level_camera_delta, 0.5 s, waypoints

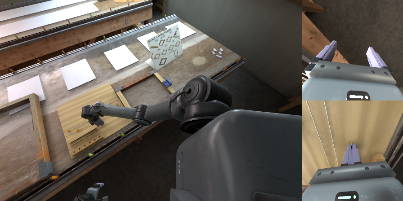R -381 841 279, 0 100 0, 71 0 -70, 3. L -316 870 -157, 0 100 0, -12 0 -99, 94. Base. Head -83 60. Camera 1654, 0 87 50, 100 0 0

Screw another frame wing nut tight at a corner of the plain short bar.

R534454496500491500497 L500500500
